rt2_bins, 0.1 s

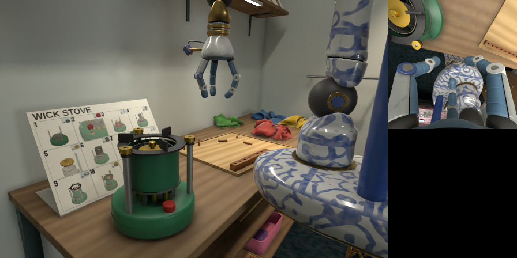R 327 149 324, 1 2 -100, -28 -96 -2, 55, tips 0 -36 146, 31 17 146, -31 18 147. Base. Camera -51 717 394, 60 -76 -25, -78 -63 1

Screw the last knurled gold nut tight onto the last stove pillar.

0 128 125 128 128 128 128 156 128 128 128 128 128 128 128 128 128 128 128 128
